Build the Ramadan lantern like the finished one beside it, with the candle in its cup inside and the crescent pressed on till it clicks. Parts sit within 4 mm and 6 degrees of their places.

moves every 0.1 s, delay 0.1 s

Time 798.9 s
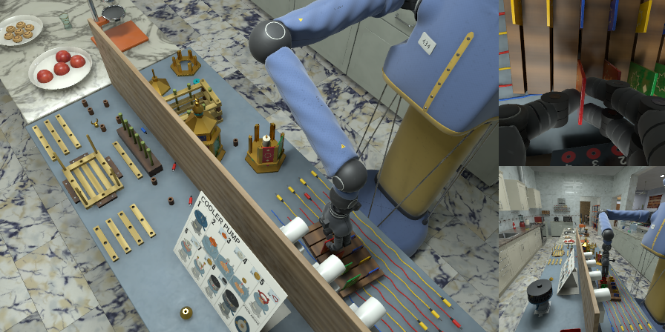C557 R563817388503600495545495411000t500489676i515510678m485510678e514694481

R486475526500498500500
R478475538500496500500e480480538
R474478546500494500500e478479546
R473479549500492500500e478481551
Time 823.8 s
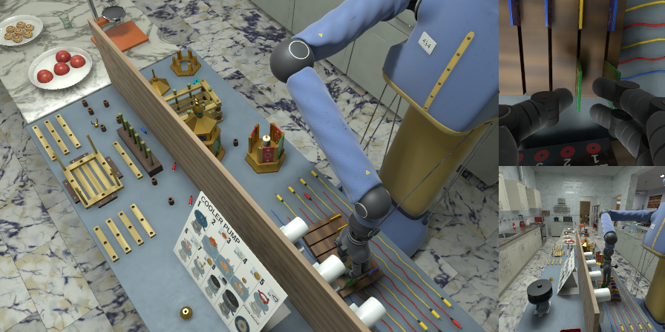C557 R574819368503600495544495410018t500479677i515520678m485519678e528695463

hold
R499499500
R499499501
R500499501
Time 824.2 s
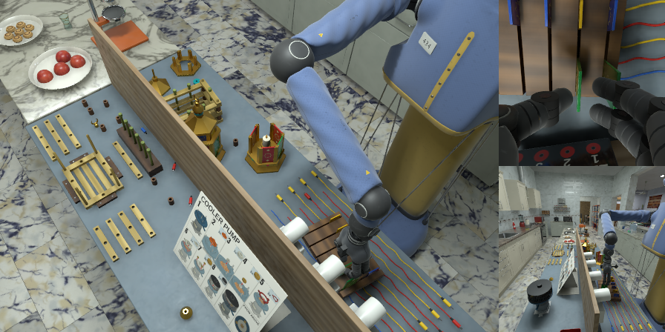C557 R573819368503600495544494410018t500479677i515520678m485519678e528695463

hold
hold
R501503500
R501507500
R501511500
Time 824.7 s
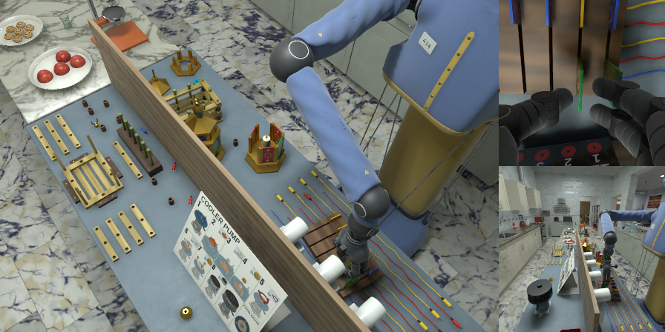C557 R573820368503600495544494410018t500479677i515520678m485519678e528697463

R502512500
R502511501
R502507501
R501503500
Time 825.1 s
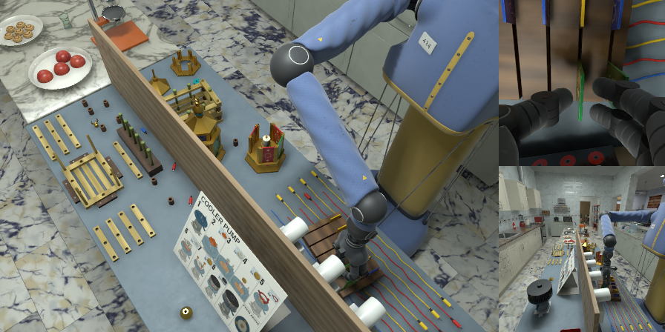C557 R573826368503600495544495410018t500479677i515520678m485519678e528700462

hold
hold
Rt500504500i500495500m500496500
Rt500505500i500494500m500495500
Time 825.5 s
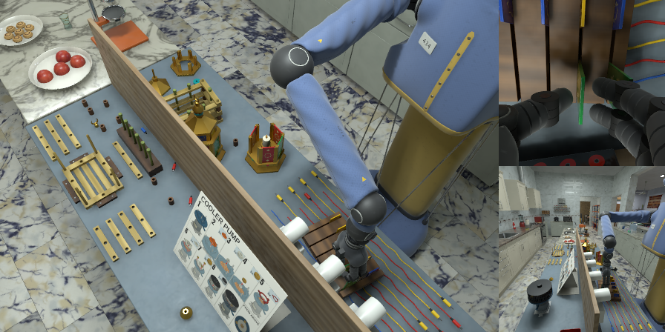C557 R573826368503600495544494410018t500479677i515520678m485519678e529700462

Rt500505500i500494500
Rt500505500i500494500m500495500
Rt500505500i500494500m500495500
Rt500505500i500494500m500495500
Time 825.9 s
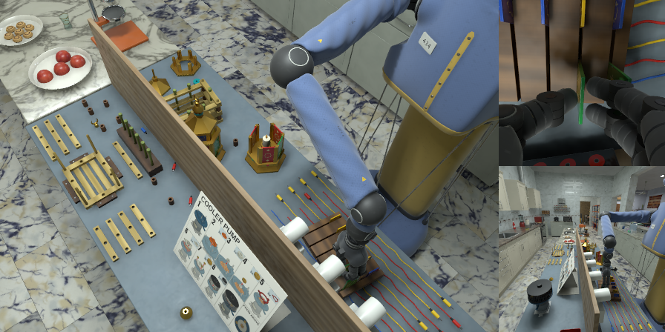C557 R573826368503600495544494410005t500486677i515512679m485513678e529700462

Rt500502500i500495499m500495500
Rt500502499i500497499m500499500
Rt500507497i500495497m500496498
R501496500t500511495i500492496m500493496
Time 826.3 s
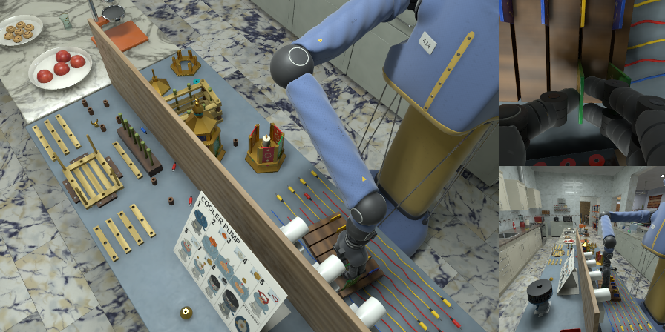C557 R573826368503600495544494410001t500487677i515510679m485511679e529700462

R501492500t500513494i500491496m500492496
R501486500i500490496
R501483501m500492497
R501485501
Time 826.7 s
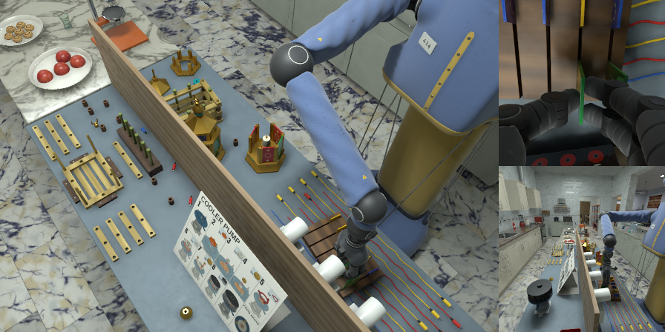C557 R573823368503600495544494410000t500488676i515509678m485510678e528699463

R502490500
R501494500
hold
hold
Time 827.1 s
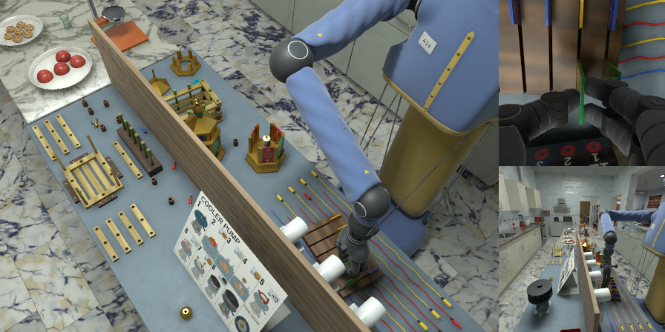C557 R573819368503600495544494410000t500488676i515509678m485510678e528696463

hold
R501490501
R499482504e497487504
R493477517
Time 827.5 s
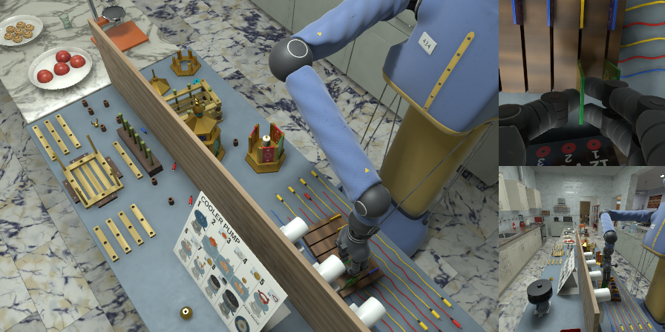C557 R573816368503600495544494410000t500488676i515509678m485510678e527695464

R487476533500501500500
R480477547500503500500
R476480554500504499500e466485549
R475482557501504499500
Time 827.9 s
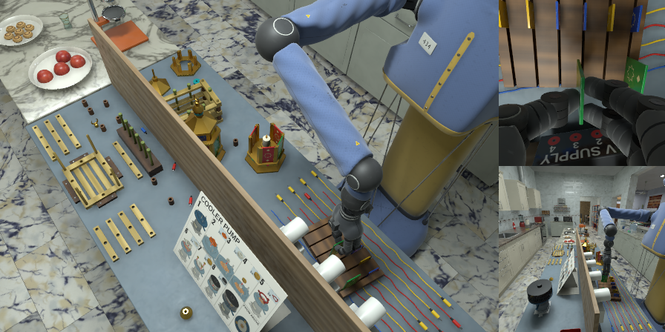C557 R565806387502600494541494409000t500488676i515509678m485510678e515686481

R475483557501504500500
R477484557501505500500
R476484557501506500500e474490558
R476483557501506499500e479488557
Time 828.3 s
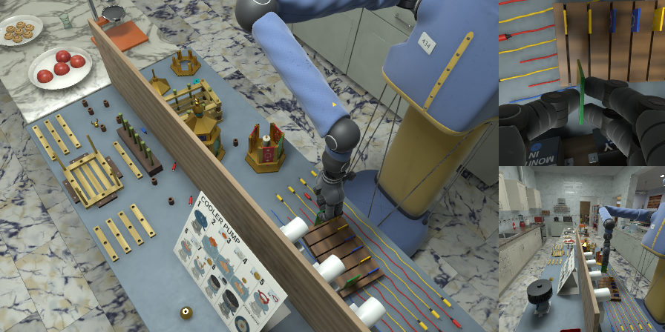C557 R554799412501600493534493406000t500488676i515509678m485510678e503681506

R476483557501506499500e481489560
R476484557501506499500e484490562
R475484556501506500500
R475483556501506500500
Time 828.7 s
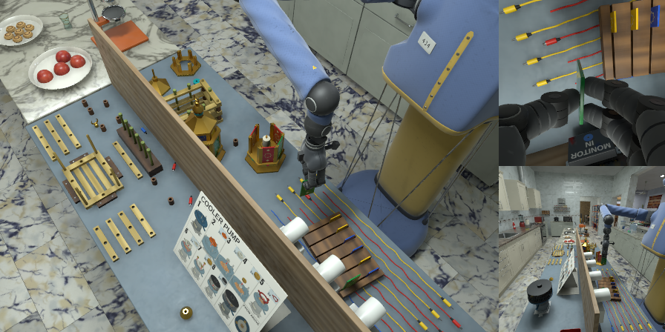C557 R544792437501600493525493404000t500488676i515509678m485510678e496676534

R476483557501506500500e493493567
R476483557502506500500e496491568
R476483556501506500500e500493570
R476484555501506500500e503496571
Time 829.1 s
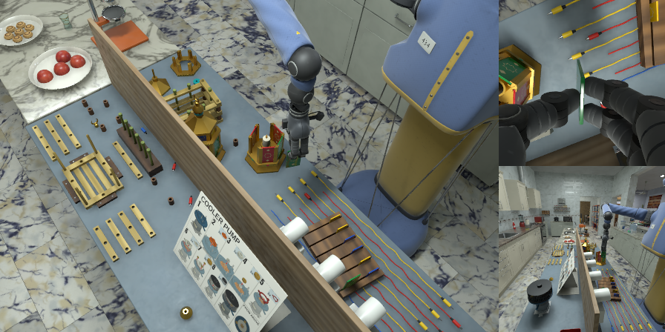C557 R533785462501600493516493402000t500488676i515509678m485510678e495672564

R476485557501505500500e507499572
R475488557501505500500e511501572
R475491557501505500500e514505572
R475495557501504500500e518507569
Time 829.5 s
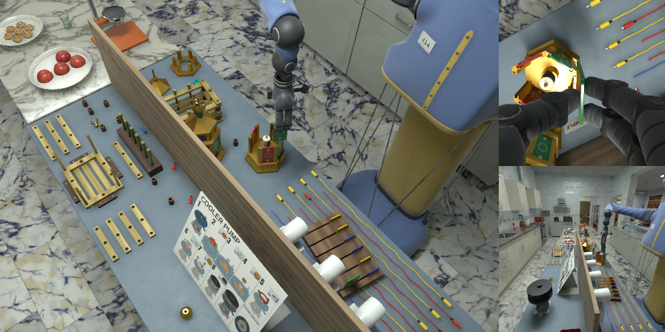C557 R522780487501600492509492401000t500488676i515509678m485510678e500672595

R476499556501503500500e520510566
R480509546501502500500e518506550
R486518533e513504532
R494521516501501501500e506506515
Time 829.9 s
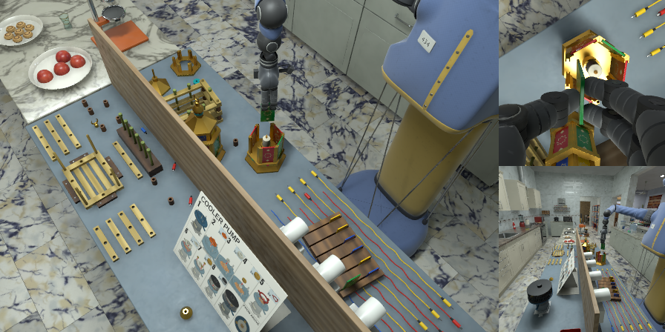C557 R514784507501600493506493400000t500488676i515509678m485510678e508675617

R499517504
R501508499
hold
hold
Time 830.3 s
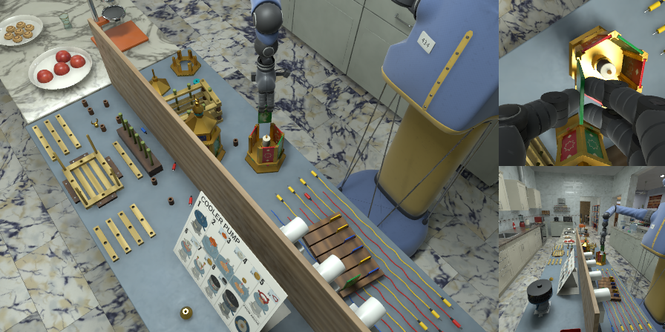C557 R513789509500600493505493400000t500488676i515509678m485510678e508676617

hold
R502499500
hold
R503499499
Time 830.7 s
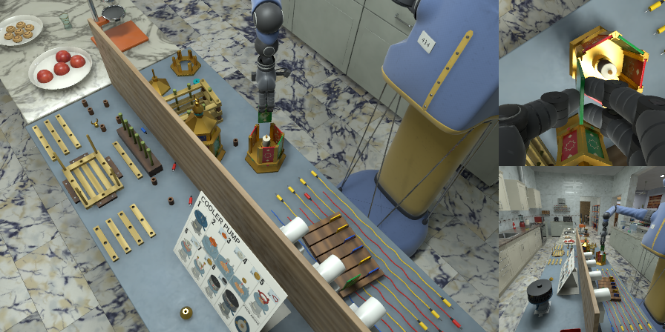C557 R513789509500600493505493400000t500488676i515509678m485510678e508676618

hold
R503499499
hold
hold
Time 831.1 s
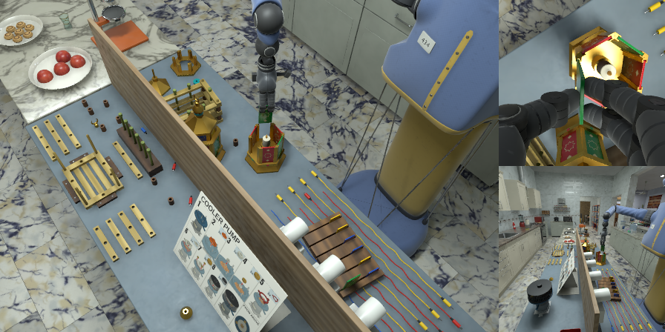C557 R513789509500600493505493400000t500488676i515509678m485510678e508676617

hold
R501499499
R500501498
R501502499
R501503500
R502503500
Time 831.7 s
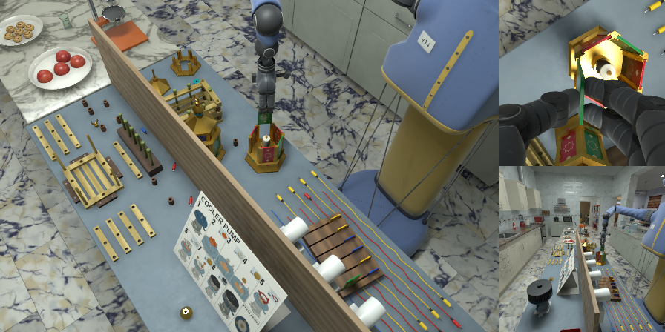C557 R513791508500600493505493400000t500488676i515509678m485510678e507677617

R502502499
R502502499
R501503499
hold
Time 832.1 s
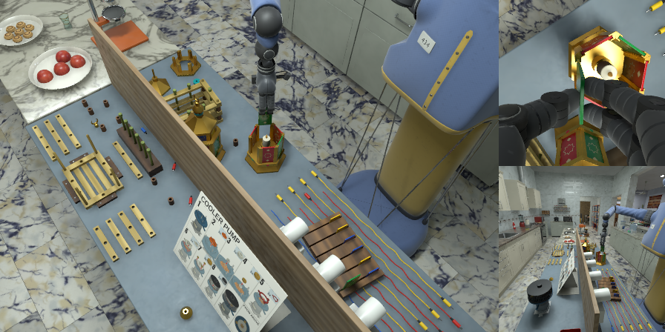C557 R513792508500600493505493400000t500488676i515509678m485510678e507678616

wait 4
R502498500
hold
hold
hold
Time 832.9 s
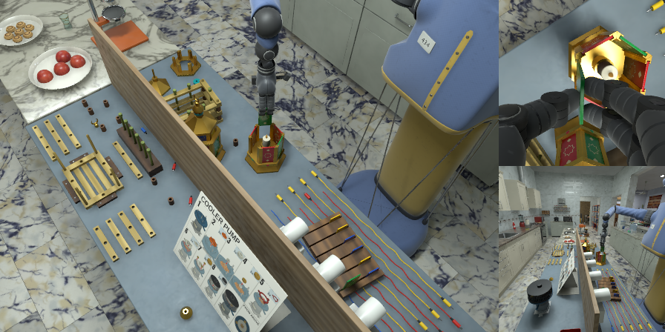C557 R513793508500600493505493400000t500488676i515509678m485510678e507678616

R501504500
R501510500
R502518500
R502524500e498512500
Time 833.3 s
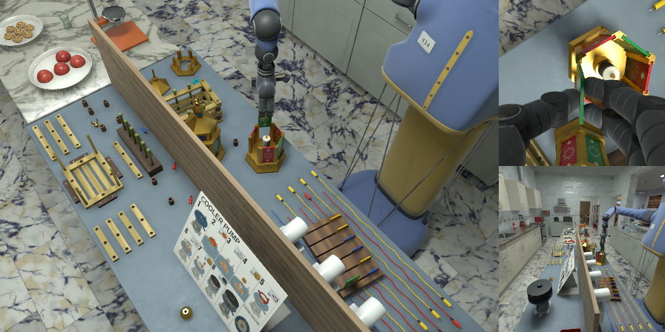C557 R513796508500600493505493400000t500488676i515509678m485510678e507679616

R501527500e497512497
R501527500
R502526500
R502525500t500509496i500493497m500493497
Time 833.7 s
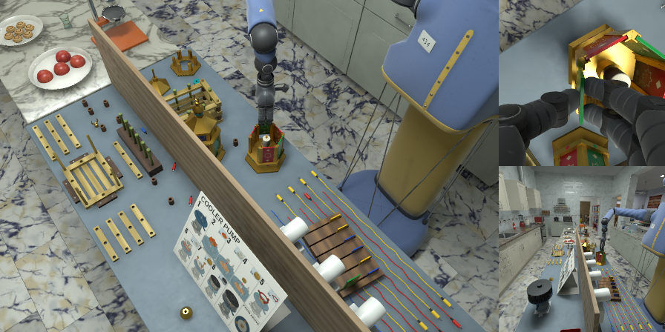C557 R513808508501600494505494400000t500488676i515509678m485510678e505684614

R501518500t500503499i500498499m500498499
R501511500t500499500i500501500m500501500
R501506501t500498500i500502500m500501500
R501501500t500496500i500503500m500502500
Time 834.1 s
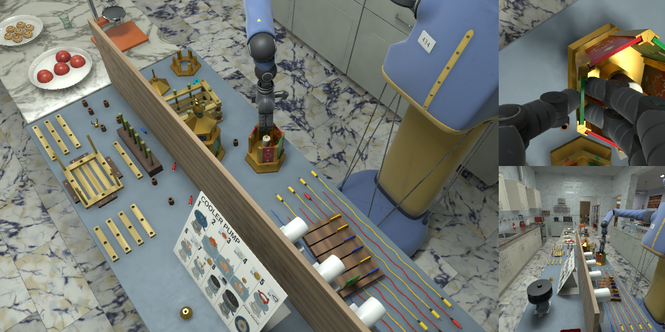C557 R513816508500600493505493400003t500487676i515511678m485513678e504690613

Rt500496500i500504500m500503500
Rt500495500i500506500m500505500
hold
Rm500502500
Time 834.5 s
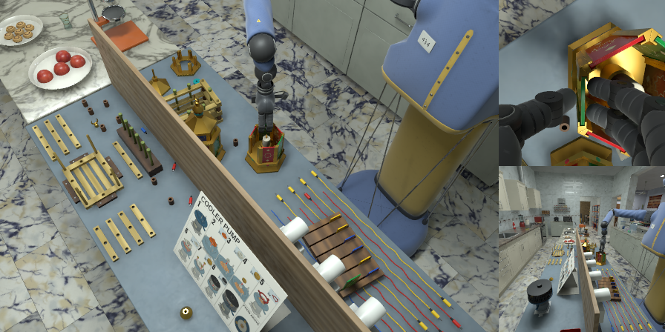C557 R513816508500600493505493400012t500482676i515516678m485517678e504690613

R502497500
R502490500
R502482499t500498500i500502500m500502500e503491505
R503474494e501486499
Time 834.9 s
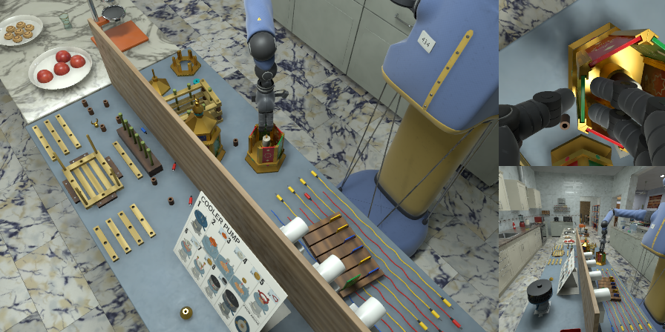C557 R513814508500600493505493400014t500481676i515518678m485518678e504689613

R507471487e499485494
R515475470500499499500e492486473
R523483454501498499500e484489453
R526487443501497500500e482489436
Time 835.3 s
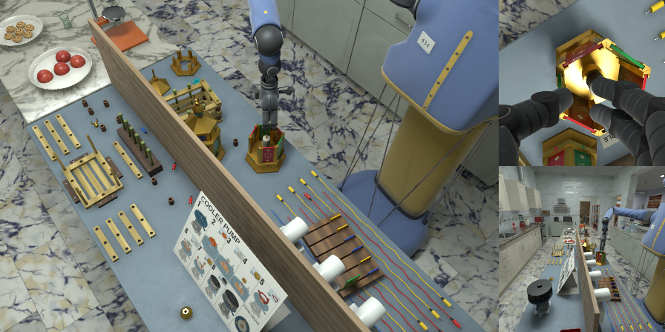C557 R517803499501600493506493400018t500479676i515519678m485520678e502683608

R528493440500496500500e485493434
R529497441500495500500e488498435
R529499442500495500500e491500434
R529503443499495500500e495503435
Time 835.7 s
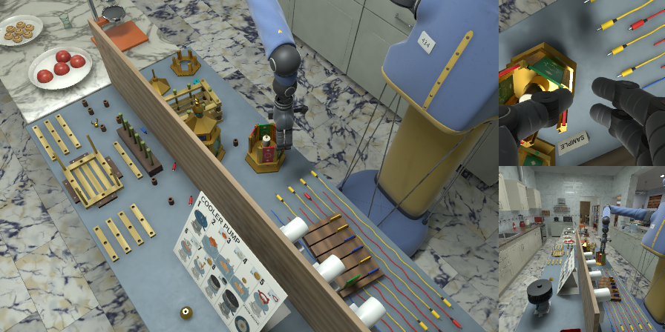C557 R529801470501600494513494401018t500479676i515520678m485520678e494678569

R529504442499494500500e499504434
R528504442500494500500e502506434
R528503441500494500500e505507436
R528503441499494500500e509506438
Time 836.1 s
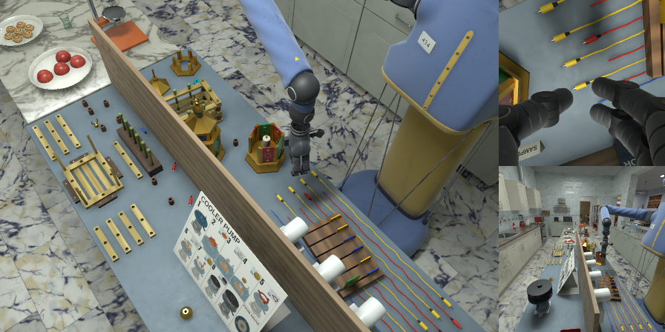C557 R541803445502600495522495403018t500479676i515520678m485520678e495679538

R528504442499494500500e513506438
R528503442499494500500e515507441
R528503442499494500500e518507442
R528504442499495501500e521509442
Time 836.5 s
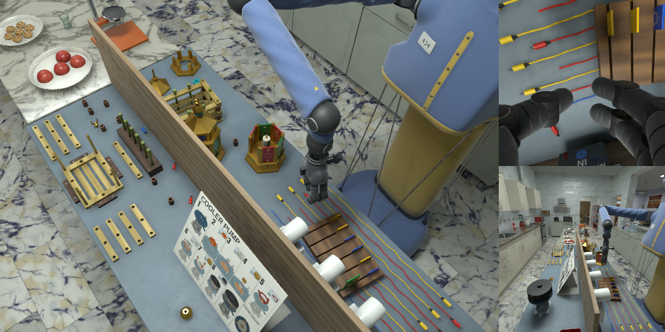C557 R550805422502600495529495405018t500479676i515520678m485520678e499681517

R528504442499495501500e523507445
R528504442499494500500e527508445
R528503442499495500500e529509447
R528504442499495501500e531509449
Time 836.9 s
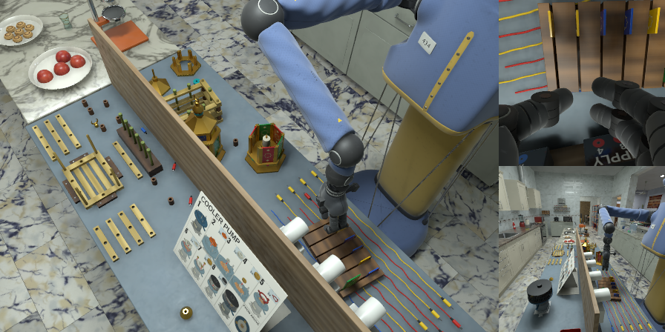C557 R562807397503600496537495407018t500479676i515520678m485520678e509683491

R528504442499495501500e534509450
R528504441499496500500e537510451
R527506443499497500500e538511454
R523513452e535514461
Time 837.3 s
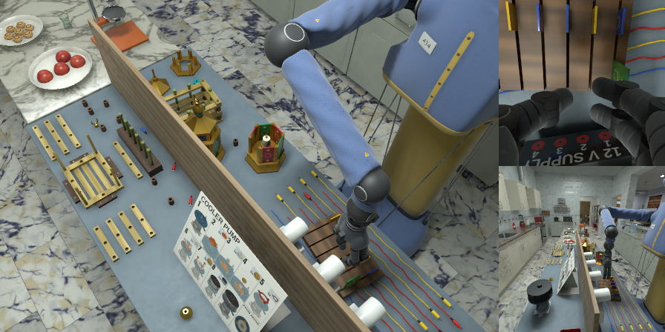C557 R574810368503600496544495410018t500479676i515520678m485520678e529687463

R518518463
R510520480
R502517495
R498509502
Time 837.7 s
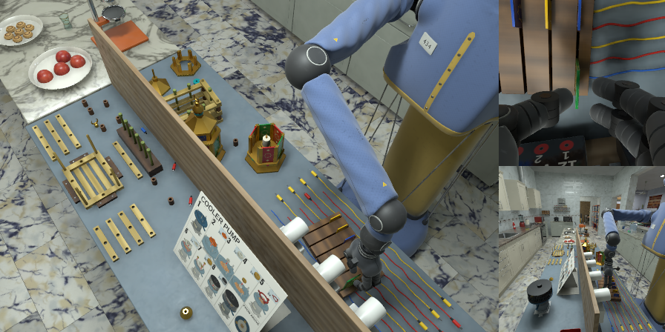C557 R579819357503600496544495410018t500479676i515520678m485520678e537694454

R500502502
hold
hold
hold
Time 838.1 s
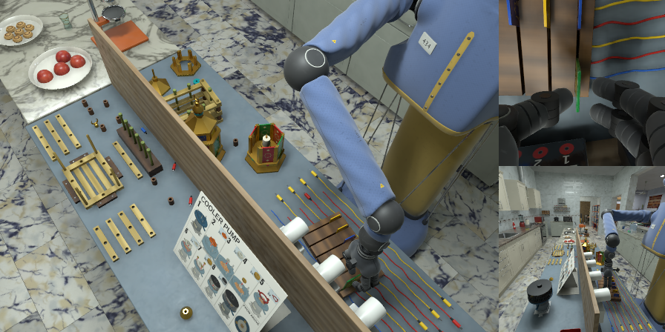C557 R579819357503600495544494410018t500479676i515520678m485520678e537695454

hold
R499499501
R498499502
hold
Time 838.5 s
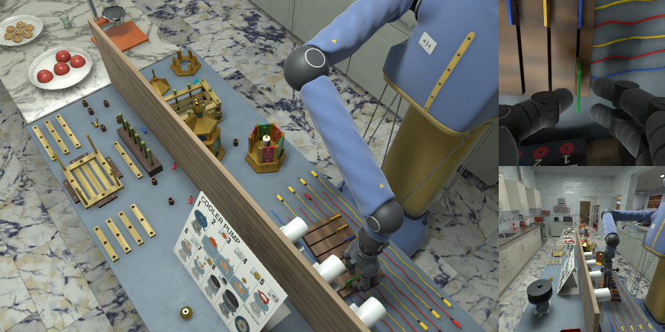C557 R578819358503600495544494410018t500479676i515520678m485520678e536695454

hold
hold
R501503501
R501507501500499501500
R501511500
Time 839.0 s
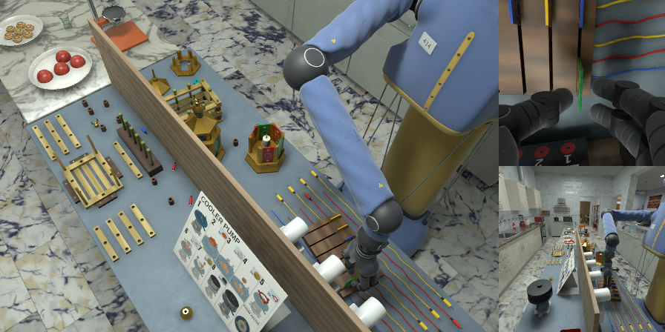C557 R578821358503600495544495410018t500479676i515520678m485520678e537696454

R501512500
R501510501
R501507501
hold
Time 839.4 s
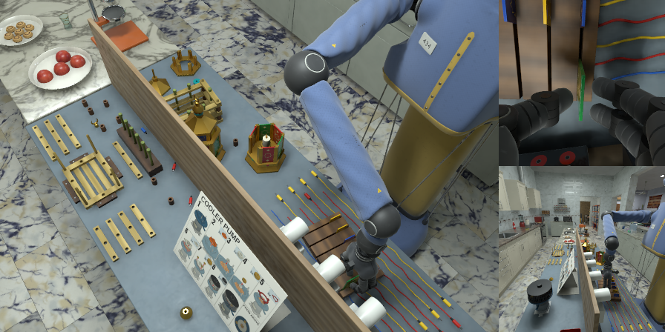C557 R578825358502600495545495411018t500479676i515520678m485520678e537699454

hold
Rt500504500i500495499m500495499
R501499500t500505500i500494499m500494499
Ri500494500m500494500
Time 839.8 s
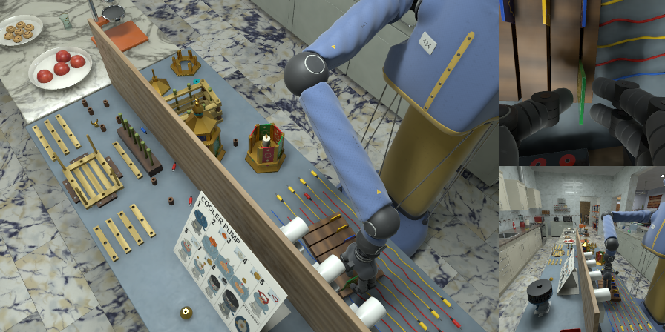C557 R578826358502600495545495411016t500480676i515519678m485519678e537699454

Rt500505500i500495500m500495500
Rt500505500i500495500m500496500
Rt500505500i500495500m500495500
Rt500505500i500495500m500495500
